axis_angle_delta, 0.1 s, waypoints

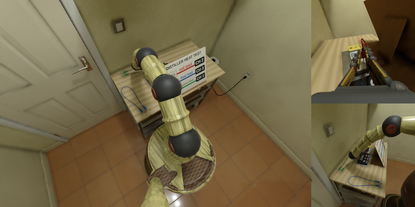R 596 -408 102, -39 -88 -25, -91 40 1, 12. Base. Camera 32 151 957, 35 -27 -90, -60 -80 0

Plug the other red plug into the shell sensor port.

position: -0.3 -0.4 -0.7; rotation: 0.86 -0.49 0.11 0.4; gripper: 0.0
base: 0.0 0.0 0.0
